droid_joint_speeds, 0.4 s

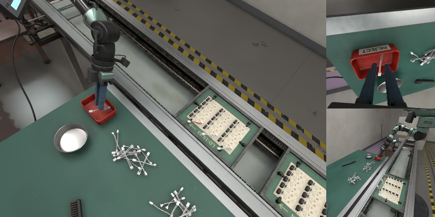R joints 32 102 -107 125 61 -61 115, 456 195 47, 43 19 -88, 13 96 27, 18. Torso joints 448. Camera 570 541 604, -42 -29 -86, -70 71 11

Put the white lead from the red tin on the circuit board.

[-0.04, -0.05, -0.05, -0.03, -0.07, 0.00, 0.03, 0.78, 0.000]
